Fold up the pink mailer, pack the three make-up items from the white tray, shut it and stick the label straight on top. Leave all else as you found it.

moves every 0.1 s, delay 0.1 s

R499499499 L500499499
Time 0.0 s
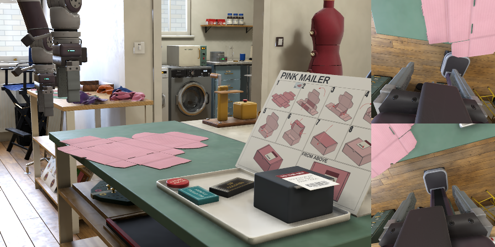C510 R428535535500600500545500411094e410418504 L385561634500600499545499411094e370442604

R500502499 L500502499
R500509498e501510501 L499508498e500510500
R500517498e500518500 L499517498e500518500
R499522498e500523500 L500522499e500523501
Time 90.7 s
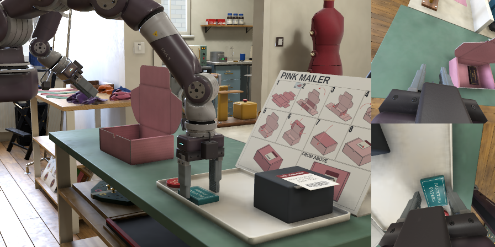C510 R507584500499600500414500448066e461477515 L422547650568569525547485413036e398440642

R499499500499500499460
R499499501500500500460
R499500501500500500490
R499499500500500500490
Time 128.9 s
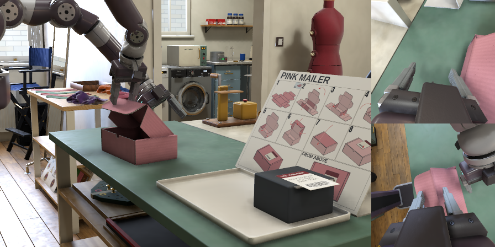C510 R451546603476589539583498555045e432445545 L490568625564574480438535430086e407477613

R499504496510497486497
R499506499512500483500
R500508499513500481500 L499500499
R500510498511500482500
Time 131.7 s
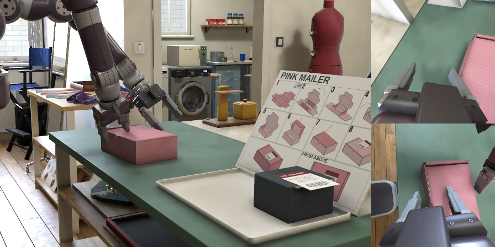C510 R447569599501582557576462553066e425460541 L489566625564574482440534428086e406474613

R505468495503504491500 L498479512507496497500
R510473490506508483500 L492494519514493495492
R513479485508509481500 L487500524518490494500
R513484483508509482500e475508471 L484501527519489494491e493500495
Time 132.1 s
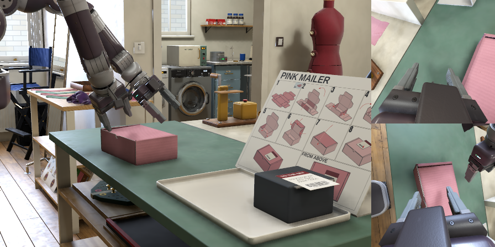C510 R451558595522575562571444543066e413457529 L487561633570571500449550430072e403469611

R514488483507509483500 L482500527519489495500
R516491483505508484500 L482499527519488495500
R515491484505508485528 L480496525519488494490
R510493488502509495500 L474492526522488494500
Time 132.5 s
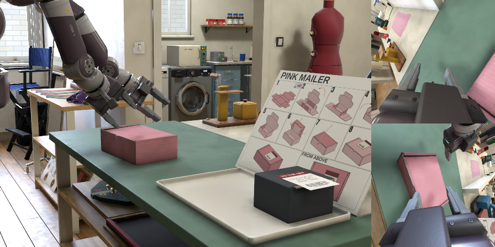C510 R457554588546562564560425529068e410457525 L479560644573561530465572440053e397471607

R505495492499509507500e508485510 L468489528525486493491e477518485
R502497495497510513500e513479515 L463486528526484492500e468528480
R501498496496510515500e509482510 L459482525526483492492e476524484
R501498497496511515500 L459480520526484492500e489515490
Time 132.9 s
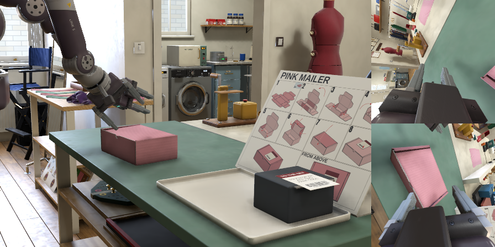C510 R459553585544571555574437522094e413450529 L464554655569536563484592465036e387478601

R502498495496511515500e502494502 L461480515525485492494e496513494
R501498495495511514500 L463481509522487493500
R501496495495512514500 L466483504519488494500
R501496495495512514500 L477488502513492496500
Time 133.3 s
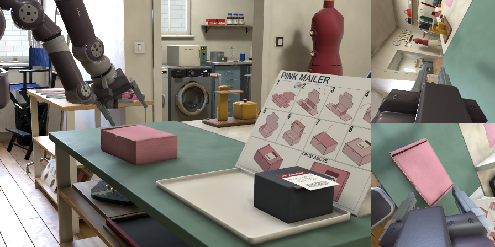C510 R459552584536583543589456511094e414447529 L449546660558507581497600494030e384482599

R501497495495512513500 L490495500
R501498495495512512500
R501497495495512511500
R501497495494512511500
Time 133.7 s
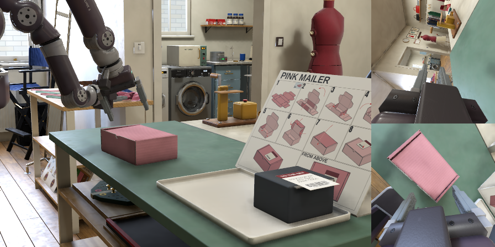C510 R460551582526592531596474496094e416445531 L447546660555502583499600498030e384483598

R500497495493513511500
R500497495493513511500
R500497495493513511500
R501496495493514510500
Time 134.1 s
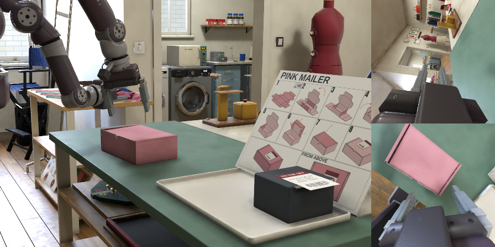C510 R460550580515598517597489479094e420445534 L447545660555502583499600498030e384483598

R501496495492514510500
R500496494492514510500
R500497494492514509500
R500497496494510506500
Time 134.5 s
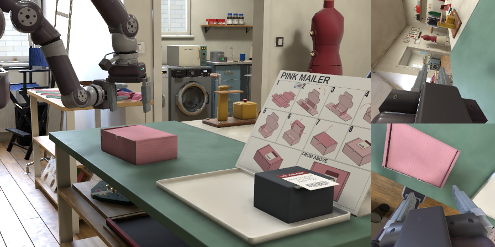C510 R461549578502600503591499459094e424446537 L447545660555502583499600498030e384483598

Re513490513
R499499499499501500500
hold
hold
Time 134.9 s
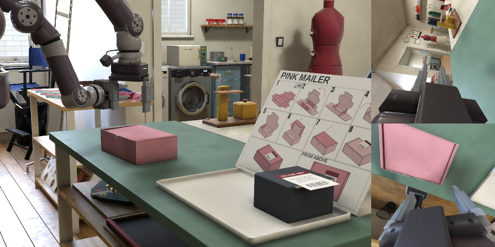C510 R461549577500600500590500455094e425447538 L447545660555502583499600498030e384483598

R499499500
hold
L500499500
L500499500
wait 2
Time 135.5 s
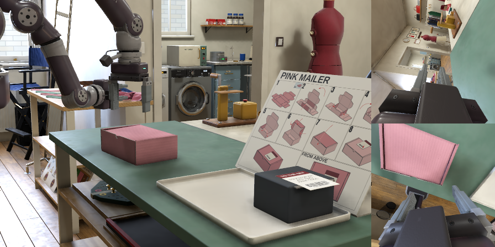C510 R461549577500600500590500456094e425447538 L447545660555502583499600498030e385484598

hold
B500496498
B500489495
B501481491
B501474488
